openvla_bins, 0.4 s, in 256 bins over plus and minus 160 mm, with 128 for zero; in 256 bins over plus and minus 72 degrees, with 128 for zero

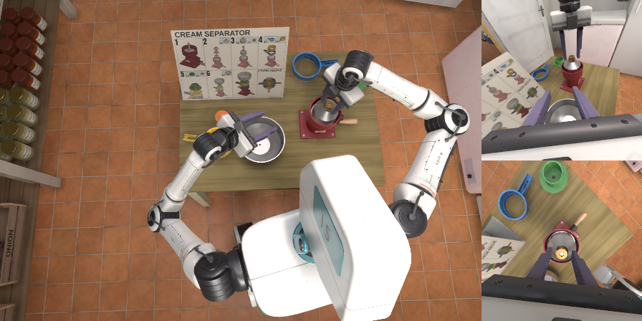R 305 -192 1105, 0 23 97, 57 80 -19, 50. L 83 -123 1047, 67 -33 66, 57 80 -19, 56. Base. Camera 1979, 0 -23 -97

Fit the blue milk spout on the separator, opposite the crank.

128 124 116 128 128 128 99 120 127 136 128 128 132 68 128 128 128
